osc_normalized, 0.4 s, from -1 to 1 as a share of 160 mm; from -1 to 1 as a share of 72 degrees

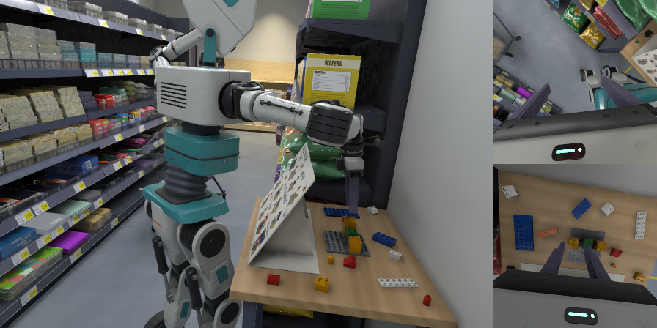R 309 -462 115, 9 -10 -99, -75 -66 0, 50. L 270 280 409, 0 0 -100, 0 -100 0, 128. Base. Camera -581 -958 520, 63 72 -29, 76 -65 5

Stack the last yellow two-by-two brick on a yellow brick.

[-0.476, -0.188, 0.166, 0.018, 0.019, -0.050, 0.22, 0.000, 0.000, 0.000, 0.000, 0.000, 0.000, -1.00, 0.000, 0.000, 0.000]
